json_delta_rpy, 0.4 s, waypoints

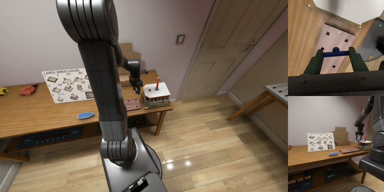R 383 -252 170, 0 1 -100, -99 -13 0, 51. Base. Camera -102 -40 716, 57 -33 -76, -50 -87 0

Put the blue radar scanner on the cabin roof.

{"arm": {"position": {"x": -15.9, "y": -97.6, "z": 20.5}, "rotation": {"roll": -0.4, "pitch": 0.4, "yaw": -22.1}, "grip": 0.37}, "base": {"forward": 0.1, "left": 0.2, "turn_left": 0.0}}
